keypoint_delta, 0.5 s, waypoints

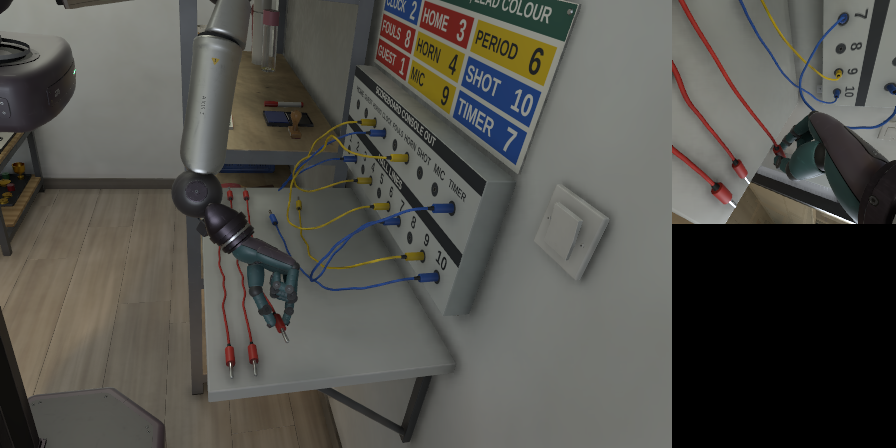R -25 536 588, 22 76 -62, 92 6 40, 1, tips 15 36 124, 16 60 126, 7 45 62, -10 41 56, -22 41 51. Base. Camera 607, 7 51 86, 99 -13 0

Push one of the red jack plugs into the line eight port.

R483436519544496511527500518t502516495i503481493m500500500r500502499l500501500 B500500500
